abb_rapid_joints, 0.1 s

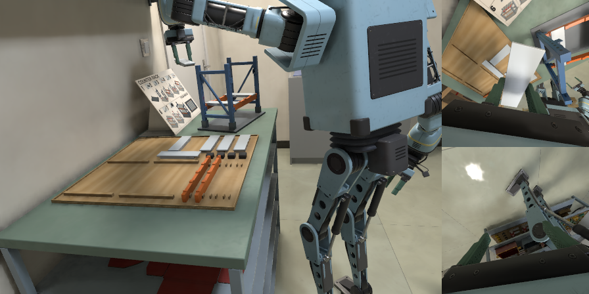R joints -17 8 28 53 64 -60 61, 28 -334 513, 17 52 -83, -77 60 22, 110. L joints 126 48 -115 67 -69 109 12, 475 428 1183, -28 2 -96, -8 -100 0, 43. Torso joints 514. Base. Camera -728 867 1271, 85 -40 -36, -46 -88 -10
T_ROB_R: MoveAbsJ [-16.5,7.6,28.1,52.5,63.5,-60.1,60.7], vmax, fine, tool0;
T_ROB_R: g_MoveTo 110.0;
T_ROB_L: MoveAbsJ [125.7,47.7,-115.0,67.4,-68.7,109.0,12.0], vmax, fine, tool0;
T_ROB_L: g_MoveTo 43.3;
Set_torso [513.9];
Set_base [0.0,0.0,0.0];

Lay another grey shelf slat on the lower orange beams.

T_ROB_R: MoveAbsJ [-16.5,7.6,28.1,52.3,63.6,-60.1,60.6], vmax, fine, tool0;
T_ROB_L: MoveAbsJ [123.4,42.0,-113.0,65.4,-65.0,107.8,21.3], vmax, fine, tool0;
T_ROB_L: g_MoveTo 33.3;
Set_base [0.1,-0.1,0.0];
